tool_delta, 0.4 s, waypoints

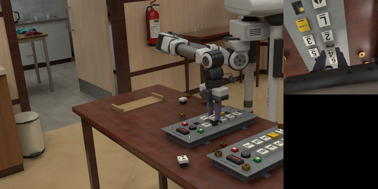R 244 513 1275, 1 100 1, 55 0 -84, 29. Base. Camera 585, -2 30 95, 100 8 0

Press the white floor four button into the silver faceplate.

R500500514500500500490 B500500500
